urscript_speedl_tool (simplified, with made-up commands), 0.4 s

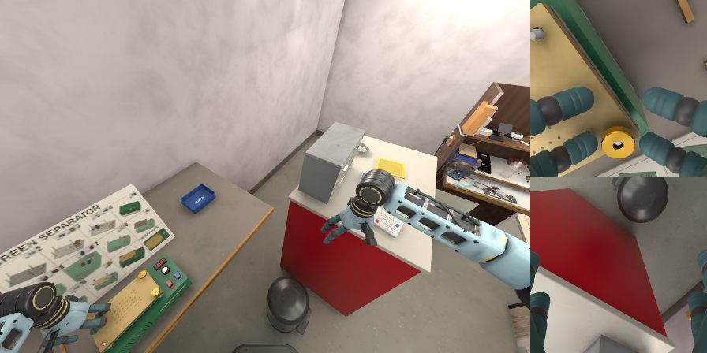R 257 521 284, 0 100 0, -100 0 0, 112, tips 19 -66 131, 19 66 131, -19 66 131, -19 -66 131. L -513 681 74, 3 100 -8, -94 0 -34, 29, tips 19 22 109, 19 -23 109, -19 -23 109, -19 23 109. Base. Head 0 43. Camera 776, 0 68 73, 100 0 0

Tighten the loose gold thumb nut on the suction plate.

right: speedl(in_tool([0.000, 0.000, 0.000, 0.00, 0.00, 0.00]), a=5)
right: rq_move(0)
right: set_thumb([0.000, 0.000, 0.000])
right: set_index([0.000, 0.000, 0.000])
right: set_middle([0.000, 0.000, 0.000])
right: set_ring([0.000, 0.000, 0.000])
left: speedl(in_tool([-0.017, -0.038, -0.003, 0.18, -0.01, -2.08]), a=5)
left: rq_move(188)
left: set_thumb([0.000, 0.000, 0.000])
left: set_index([0.000, 0.000, 0.000])
left: set_middle([0.000, 0.000, 0.000])
left: set_ring([0.000, 0.000, 0.000])
set_base([0.000, 0.000, 0.000])
set_head([0.00, 0.00])
